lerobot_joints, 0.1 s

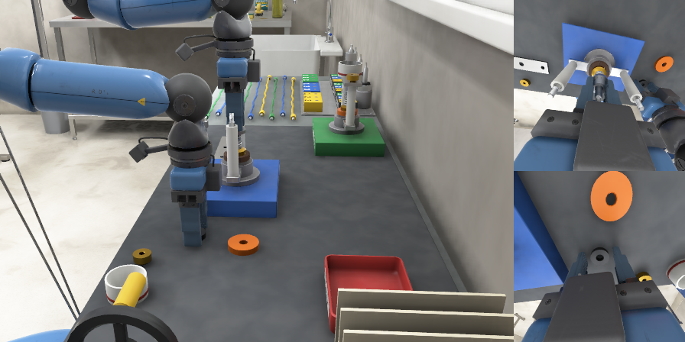R joints -6 21 62 0 -83 6, 556 -167 873, 0 0 -100, -1 -100 0, 49. L joints -22 38 59 0 -97 22, 609 3 1008, 0 0 -100, 0 -100 0, 23. Torso joints 831. Base. Camera 705 -886 1288, -6 92 -39, 100 6 -1
{"right_j1.pos": -5.8, "right_j2.pos": 21.3, "right_j3.pos": 61.9, "right_j4.pos": 0.0, "right_j5.pos": -83.1, "right_j6.pos": 6.3, "right_grip.pos": 53, "left_j1.pos": -21.9, "left_j2.pos": 37.5, "left_j3.pos": 59.4, "left_j4.pos": 0.1, "left_j5.pos": -96.8, "left_j6.pos": 21.7, "left_grip.pos": 25, "t1.pos": 831.4, "forward.pos": 0.0, "left.pos": 0.0, "turn_left.pos": 0.0}

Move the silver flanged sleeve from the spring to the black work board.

{"right_j1.pos": -5.8, "right_j2.pos": 21.4, "right_j3.pos": 61.9, "right_j4.pos": 0.0, "right_j5.pos": -83.1, "right_j6.pos": 6.3, "right_grip.pos": 53, "left_j1.pos": -21.9, "left_j2.pos": 37.6, "left_j3.pos": 59.4, "left_j4.pos": 0.1, "left_j5.pos": -97.0, "left_j6.pos": 21.7, "left_grip.pos": 16, "t1.pos": 831.4, "forward.pos": -0.1, "left.pos": -0.1, "turn_left.pos": 0.0}
